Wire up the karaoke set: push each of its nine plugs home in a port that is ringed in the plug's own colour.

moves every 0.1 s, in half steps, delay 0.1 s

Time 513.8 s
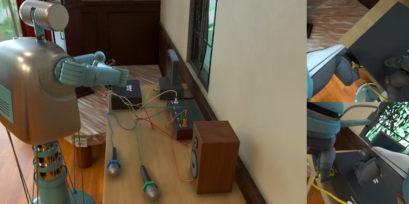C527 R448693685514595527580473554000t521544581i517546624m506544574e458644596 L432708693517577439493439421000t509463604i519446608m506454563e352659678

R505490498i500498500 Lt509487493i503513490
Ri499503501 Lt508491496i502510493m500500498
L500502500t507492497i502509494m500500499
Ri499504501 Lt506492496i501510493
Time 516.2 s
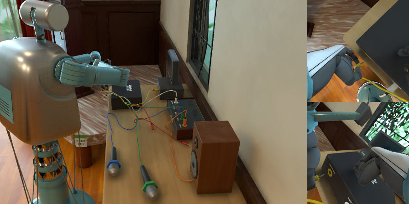C527 R449691684514595527580473554000t521544581i518548625m506544574e460643595 L425707692516577439493439421000t513464605i520444608m506454562e345660679

R507460449508500489500 L500450500512494502500
R508460431510500485500e549488465 L505440498525490504500
R512466411511500483500e553490456 L514432496535486507500
R513476400512500482500e553496449 L525430495539486507500t502492496i501510494
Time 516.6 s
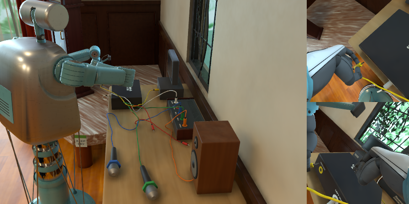C527 R450683673522592533577463552000t521544581i518548625m506544574e467641590 L425697692517584449498449414000t513464605i520444608m506454562e345658681

R513492405511502483500e543506450 L544442494541486508500t501490495i501511493
R511504417510502485500e529510459 L562460495541484508500t502488494i500512492
R507516440507500490500 L570486497539484507500t503492496i499507495
R505522462504500493500 L572506498539484507500t504494498
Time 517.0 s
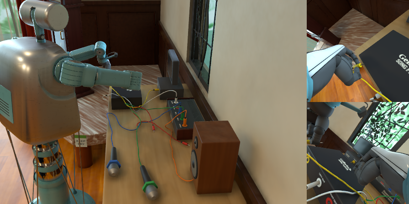C527 R453681655532586541572450548000t521544581i518548625m506544574e476642580 L435686692517596478511476404000t510464605i520445608m506454562e356653681

R502516480 L564520500536486506500t504493497i501509494
L553526499529490505500t503491496i500510494
L540528501517494502500t503489494i500512492
L531528501507498499500t504487493i501514490
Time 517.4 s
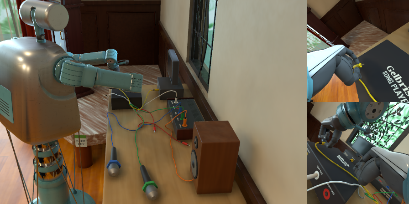C527 R453684651534584541571448547000t521544581i518548625m506544574e477644577 L447691693513599501520499402000t511464605i520445608m506454562e372651673

L518526501t504491496i502511493
L504524500t505494498i500507495
R500500500 L500520500500500500500i502508495
L500514500i502509494
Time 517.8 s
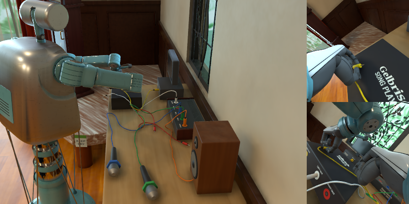C527 R453684651534584541571448547000t521544581i518548625m506544574e477644577 L450696694514599503521500402000t510464605i519445608m506454562e376652670

hold
Lt504493496
Lt503491495i502511492
Lt504489494i503513491
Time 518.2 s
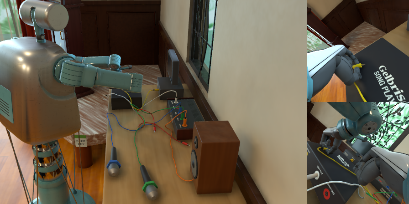C527 R453684651534585541571448547000t521544581i518548625m506544574e477644577 L451697694514599503521500402000t511464605i519445608m506454562e376652669

Lt504487493i503514490
Li502514491
Lt502494497i501507496
L500502500t501500500i501500500
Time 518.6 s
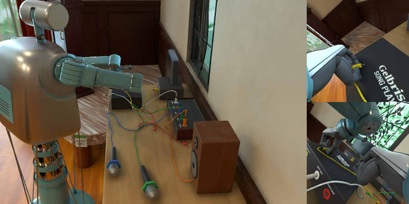C527 R453684651534585541571448547000t521544581i518548625m506544574e477644577 L451697693514599503521500402000t510463604i519445607m506454562e376652669

Lt501501500i501499500
Lt501502500i501499499
Lt500503501i500499500
Lt500504502i500497500
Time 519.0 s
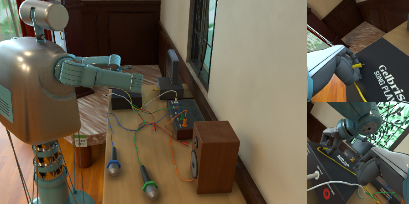C527 R453684651534585541571448547000t521544581i518548625m506544574e477644577 L451697693514599503521500402001t510465604i520443607m506454562e376652669

Lt500505500i500496500
Lt500504500
Lt500503500
Lt500502500
